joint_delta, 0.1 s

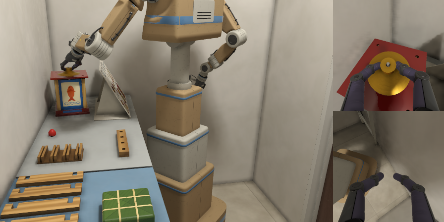R joints -44 3 10 95 -11 -26 78, 122 -333 791, 41 -1 -91, 25 -96 12, 21, tips 0 -19 146, 0 19 147. L joints 17 32 -24 93 -25 -41 139, 539 284 1023, 75 -16 -65, -20 -98 0, 27, tips 0 22 145, 0 -22 146. Torso joints 709. Base. Camera -850 1271 1341, 56 -76 -32, -80 -60 2

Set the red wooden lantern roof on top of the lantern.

R500500500500500500500499i500500500 L496498496491514508489485t500484494i500526489 B500500500
